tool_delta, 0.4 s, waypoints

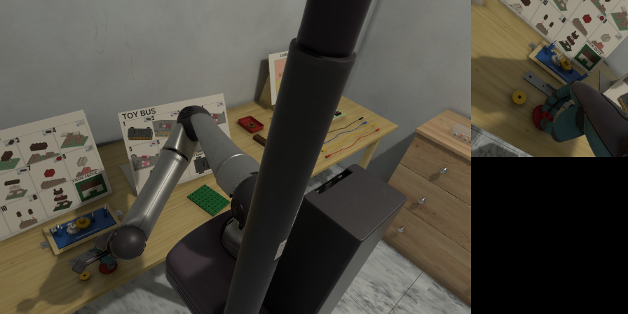R -241 840 529, 0 100 0, -66 0 75, 10, tips 15 35 124, 24 61 125, 6 60 124, -10 40 63, -21 39 57. Base. Camera 1621, 9 61 79, 99 -14 0

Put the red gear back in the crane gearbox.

R499508473500500500490t502514495i499492498m500494497r500500495l501500497 B500500500
